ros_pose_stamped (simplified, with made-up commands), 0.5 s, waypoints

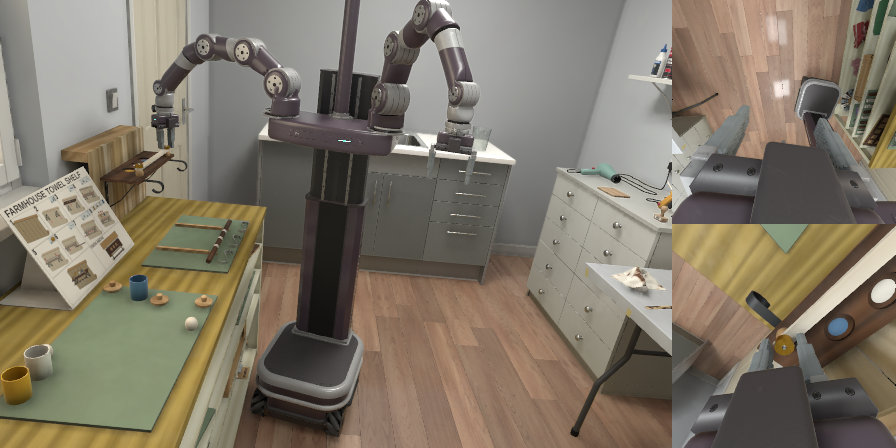R -10 -693 260, 0 1 -100, 93 -36 0, 36. L 337 414 405, 0 0 -100, 0 -100 0, 94. Base. Camera 1672 399 739, -91 -20 -37, -25 96 10
right_pose: {position: {x: -0.0103, y: -0.6925, z: 0.2598}, orientation: {x: -0.825, y: -0.565, z: -0.002, w: 0.003}}
right_gripper: {position: 0.0359}
left_pose: {position: {x: 0.3373, y: 0.4139, z: 0.4051}, orientation: {x: -1.000, y: 0.000, z: 0.000, w: 0.001}}
left_gripper: {position: 0.0940}
base: {forward: 0.0000, left: 0.0000, turn_left: 0.000}

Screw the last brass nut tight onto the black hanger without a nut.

right_pose: {position: {x: -0.0102, y: -0.6929, z: 0.2593}, orientation: {x: -0.815, y: -0.579, z: 0.000, w: 0.001}}
right_gripper: {position: 0.0189}
left_pose: {position: {x: 0.3373, y: 0.4141, z: 0.4050}, orientation: {x: -1.000, y: 0.000, z: 0.000, w: 0.001}}
base: {forward: 0.0001, left: 0.0000, turn_left: 0.000}
